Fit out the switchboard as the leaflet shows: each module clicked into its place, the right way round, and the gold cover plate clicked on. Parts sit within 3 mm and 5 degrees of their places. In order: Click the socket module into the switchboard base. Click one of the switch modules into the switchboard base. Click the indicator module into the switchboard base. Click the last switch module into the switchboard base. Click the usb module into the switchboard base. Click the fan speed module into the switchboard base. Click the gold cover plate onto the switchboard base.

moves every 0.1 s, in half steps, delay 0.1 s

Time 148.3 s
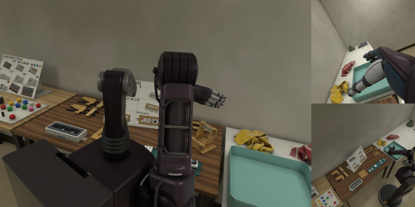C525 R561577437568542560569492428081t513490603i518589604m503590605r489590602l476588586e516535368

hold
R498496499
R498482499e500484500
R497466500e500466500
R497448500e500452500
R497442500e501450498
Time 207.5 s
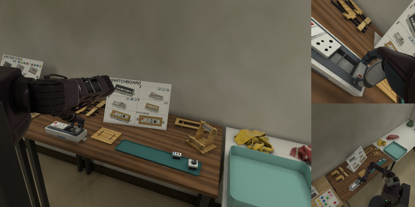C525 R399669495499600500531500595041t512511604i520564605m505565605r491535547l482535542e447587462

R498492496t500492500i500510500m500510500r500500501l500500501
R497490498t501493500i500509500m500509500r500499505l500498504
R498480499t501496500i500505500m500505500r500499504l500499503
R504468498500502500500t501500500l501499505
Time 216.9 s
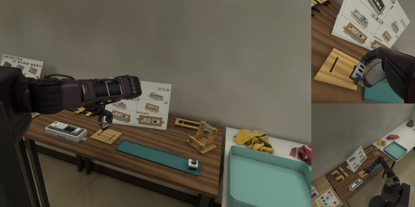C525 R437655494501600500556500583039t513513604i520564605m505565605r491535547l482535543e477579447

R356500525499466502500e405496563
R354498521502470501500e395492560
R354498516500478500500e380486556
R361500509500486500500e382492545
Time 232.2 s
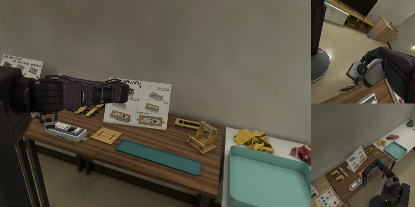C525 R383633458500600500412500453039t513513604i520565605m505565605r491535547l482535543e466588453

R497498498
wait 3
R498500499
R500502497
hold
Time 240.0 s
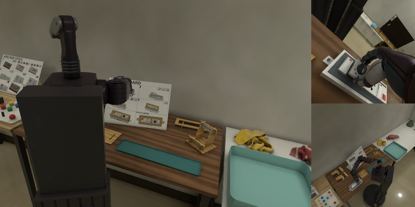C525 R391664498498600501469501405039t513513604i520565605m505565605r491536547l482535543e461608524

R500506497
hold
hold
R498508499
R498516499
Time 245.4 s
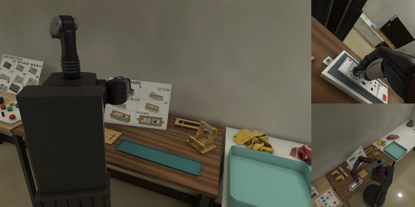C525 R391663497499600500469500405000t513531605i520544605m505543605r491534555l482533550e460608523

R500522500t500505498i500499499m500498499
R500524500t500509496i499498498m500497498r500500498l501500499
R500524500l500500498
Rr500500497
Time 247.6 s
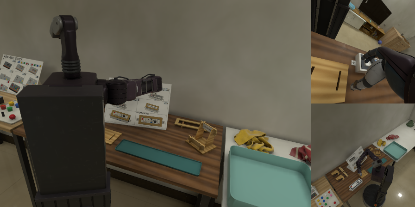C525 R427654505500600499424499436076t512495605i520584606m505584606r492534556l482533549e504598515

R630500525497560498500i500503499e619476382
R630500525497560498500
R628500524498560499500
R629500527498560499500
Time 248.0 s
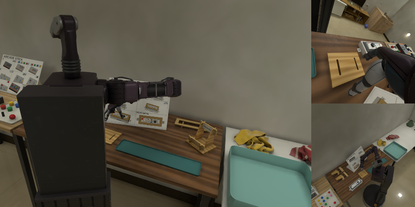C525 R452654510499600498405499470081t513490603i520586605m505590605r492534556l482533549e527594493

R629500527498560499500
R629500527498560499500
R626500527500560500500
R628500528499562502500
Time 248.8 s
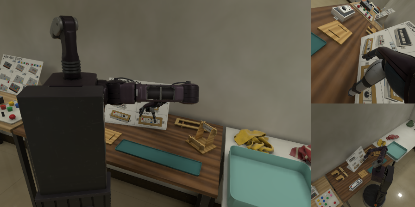C525 R501654520496600497412498547081t513490603i520586605m505590605r492534556l482533549e541585456

R626502530500562500500
R622502529500562500500
R625502531500564500500
R624504533500564500500
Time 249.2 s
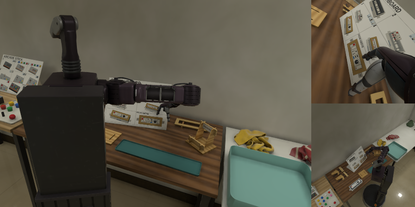C525 R525654526494600499438497578081t513490603i520586605m505590605r492534556l482533549e541584450

R621506536500564500500
R618510541500566500500
R614514546500566500500
R608522553500566500500
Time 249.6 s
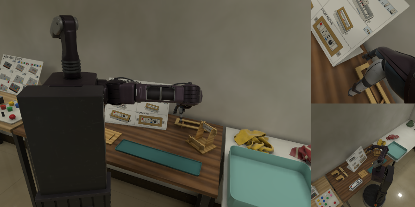C525 R548655533493600501476497597081t513490603i520586605m505590605r492534556l482533549e541584452

R600528560500564500500
R586534562500558500500
R568534556500550500500
R544534542500534497500
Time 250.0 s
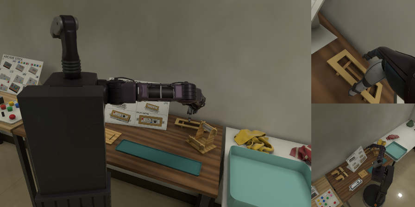C525 R567661543492600504515497599081t513490603i520586605m505590605r492534556l482533549e540588464

R522528524500520497500
R504518511
hold
R496500502
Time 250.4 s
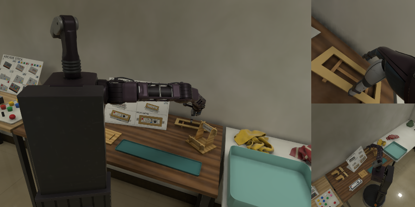C525 R572666548494600504528498596081t513490603i520586605m505590605r492534556l482533549e537591473

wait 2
R496498499
Rt500499500i500505498
Rt500494497i499511495m500504498r500500503l501500501
Rt500487493i499518490m499511494r499508525l501498512
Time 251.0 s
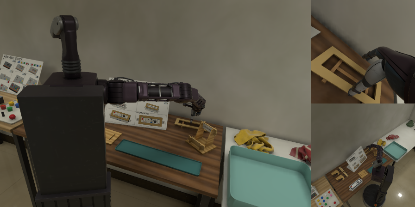C525 R572666548494600504527497596081t513489603i520586605m505590605r492534556l482533549e537592474

Rt499484490i498523486m498515491r497537541l498516534
Rt499486489i498516489m498514490r497569528l493552532
Ri499511491m499511491r499568505l491571506
Ri500507493l492554486
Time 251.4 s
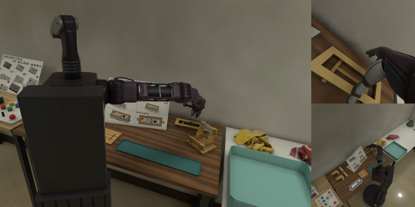C525 R572666548494600504527497596081t512473593i518606595m504605596r490569598l479550585e537592474

Rt501498498i501506494r501515492l499521486
Ri500504495l501507492
Ri500503496l501503496
Ri500502496
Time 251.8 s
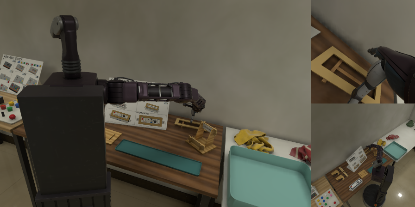C525 R572666548494600504527497596081t512469589i518610592m503611591r490610588l474602573e537592474

hold
hold
R496504499t500502502i500491506m500495504r500496504l501497504
R497512500t500509508i500486510m500488509r500488509l502491510
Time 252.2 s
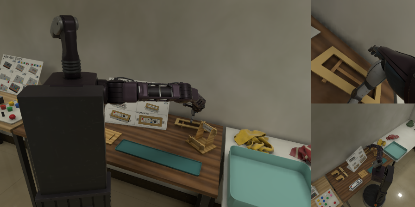C525 R572666548494600504527497596081t513469589i518612588m503611591r490611587l474606569e537592474

R498522499t500511509i500487510m500488509r500489509l502491510
R499528502t500509507i500495504m500495504r500495504l501496504
R499530502t500506503i500497502m500496502r500496503l501497503
R497530500t501500500i500498501m500499500
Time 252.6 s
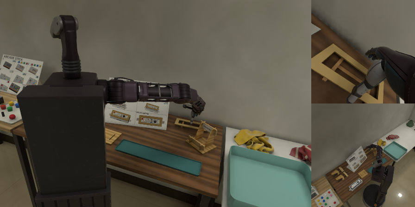C525 R573669548494600504527497596081t512479598i517599599m503600600r490600596l476597579e536594476

R497528498t500499498i500494503m500496502
R497526498t500498499i500499500m500499501
R498520499t500503501i500499500m500501500
R497516500t500507503i500498501m500499500r500495503l500495504
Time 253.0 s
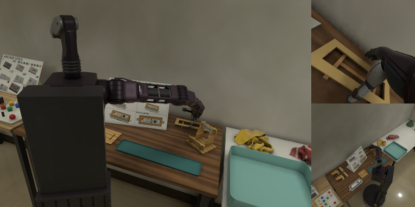C525 R573675548494600504527497596081t513479598i517594601m503597601r490597598l476595580e534598479

R496508499t500504502m500495503l500496503
R496504499t500503502i500498502m500495503r500494503l500492505
Rt500502502i500497502m500496503r500494502l500494504
Ri500496502m500495502r500495501l500496503
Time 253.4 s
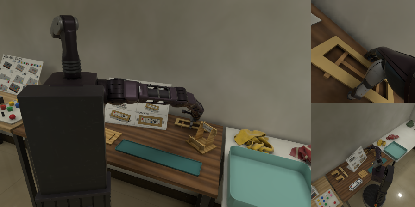C525 R573678548494600504527497596081t513484600i517593602m503594603r490592601l477589585e534600480

Rt500504502i500495502m500495501r500495500l500495502
Rt500506503i500496502m500495501r500495500l500497502
Rm500494500r500495500l500502499e500508497
Rt500501500i500498501m500494500r500499500l500500501
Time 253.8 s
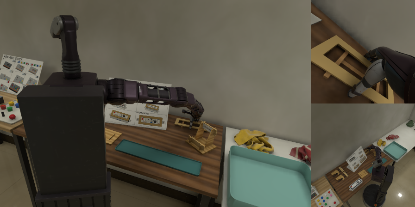C525 R573678548494600504527497596081t513487602i517589604m504589605r490586602l477582589e534600480

Ri500502499m500499500
Rt500511504i500498501m500499501r500499500l500498501
Rt500520505i500494502m500497501r500498501
Rt500524505i500491502m500494500r500497501
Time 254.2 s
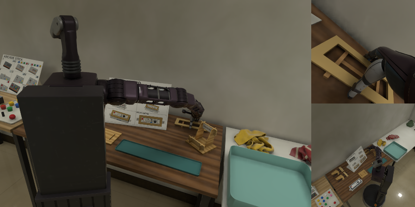C525 R573678548494600504527498596081t513487602i517588605m504586605r490585602l477580590e534601479

Rr500496501
R497494500m500493500
R497484500t499519504i500491503m500492501
R498464499
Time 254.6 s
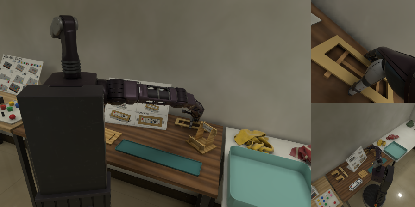C525 R573678548494600504527498596081t513491604i517587605m503586605r489586602l477581589e534601479

R497444498
R493422492503494500500
R491406483503482500500
R488396470503468500500
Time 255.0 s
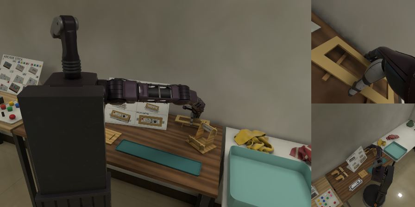C525 R572669548494600505526497596081t513490603i517587605m503586605r489586602l477581589e537594475

R482394461503456500500
R472400455502450501500t498519503
R458406452502446501500
R441418452502446501500
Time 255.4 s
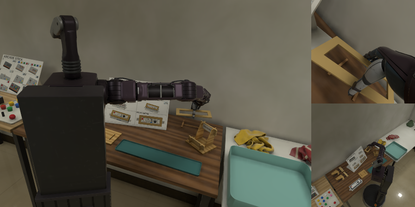C525 R570650541494600505502495600081t513490603i517587605m503586605r489586602l477581589e540585463

R426430452502446501500
R413444453502448501500e501466450
R404452454500450503500e497464452
R398462456500452503500e496470456
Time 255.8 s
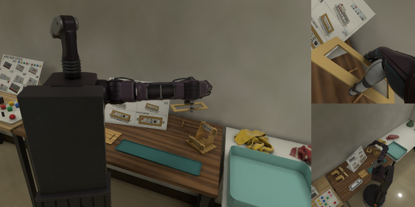C525 R558637532493600503468494595081t512491603i517587605m503586605r489586602l477581589e541578452

R390466455500454503500
R386474457500454503500
R385480462500454503500
R385486466500454503500
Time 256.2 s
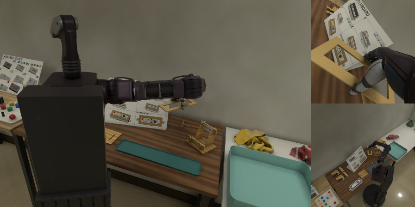C525 R539630523492600501442494582081t512491603i517587605m503586605r489586602l477581589e540572443

R383492468500454503500
R382496472500454503500
R381502474500454503500
R379506477500452503500
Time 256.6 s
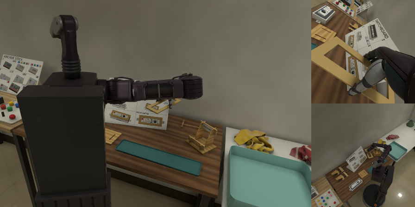C525 R518629517491600499421493562081t512491603i517587605m503586605r489586602l477581589e540571441

R382510479500452503500
R382512482500452503500
R384516483500454503500
R384518486499454502500
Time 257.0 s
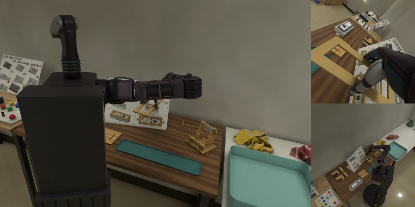C525 R496630512491600497406493534081t512491603i517587605m503586605r489586602l477581589e540574447

R384520486499454502500
R383522488500454503500
R385524489500454503500
R385526492500452503500
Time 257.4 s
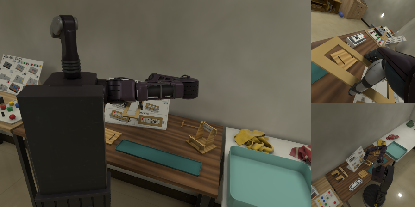C525 R477634510492599494401492509081t512491603i517587605m503586605r489586602l477581589e540581462

R385528492499452502500
R385530492499454502500
R385530492499454502500
R385528492500454503500
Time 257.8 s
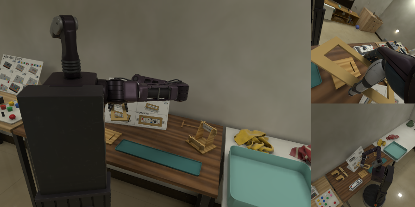C525 R453640508493599491404491475081t512491603i517587605m503586605r489586602l477581589e533595484

R385528492500454503500
R386528490500456503500e391550595
R385528489499454502500e380540589
R385528489499454502500e375518583
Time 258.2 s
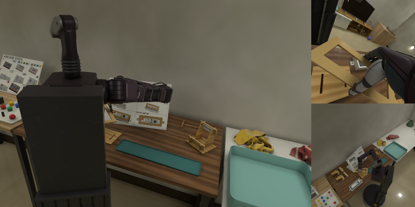C525 R435644507495599489414490450081t512491603i517587605m503586605r489586602l477581589e514607504

R385528489499454502500e370506573
R386530487502454501500e363488566
R386528487502454501500e356480555
R386528487500456503500e351476542
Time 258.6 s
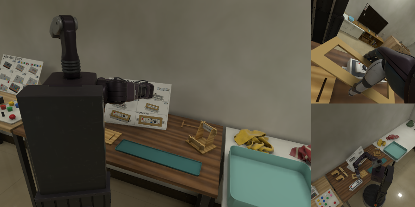C525 R411651504498599486435488425081t512491603i517587605m503586605r489586602l477581589e489610518

R390526485499460502500t500518503i499490502r501495501e351476526
R401524484499464502500e365478511
R415522485502468501500e379482500
R439522491502478501500e411488494
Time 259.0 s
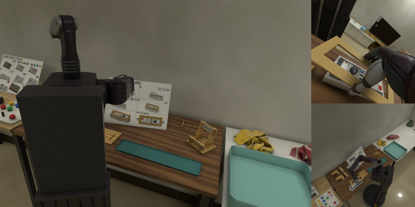C525 R391656502502599485459487410081t512490603i517586605m503585605r490585602l477581589e461605524

R462522493502486501500e443498491
R482518497e474504495
hold
hold
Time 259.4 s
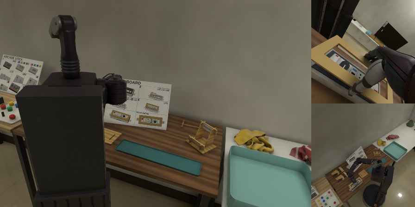C525 R382660501503599485469487406081t513490603i517586605m503585605r490585602l477581589e448604523

hold
hold
R500512500498498503500t498518503
R502526504495498504500
R502532504493498502500
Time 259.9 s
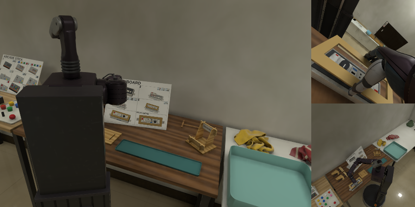C525 R382661501503599486469487406081t513490603i517586605m503585605r490585602l477581589e448605523

R500526500494498501500
R500520497
R500516497499500502500
R498510499
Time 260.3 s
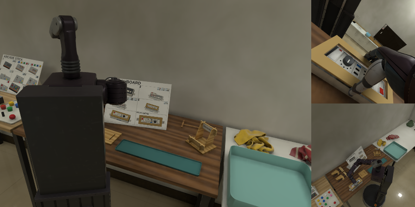C525 R382667501501598481471483406081t512490603i517586605m503585605r490585602l477581589e448610521

R497504498
R494502495
R491504493501500498500
R491504493
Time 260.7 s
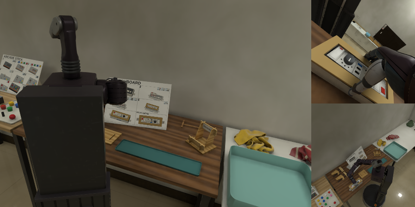C525 R382668501500598481471482406081t512490603i517586605m503585605r490585602l477581589e447611521

R493502492504500498500
R496500495510500497500
R498502493516500495500t499518504i500492502r500496501
R499504494521500493500
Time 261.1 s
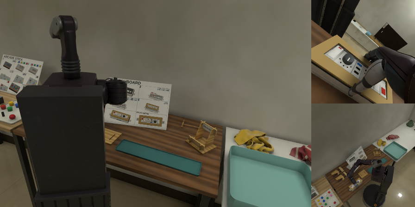C525 R381669501502599484471485406081t512490603i517586605m503585606r490585602l477581589e446610521

R501504496519500495500e495474506
R500502497512500497500m500494500r500498500
hold
hold
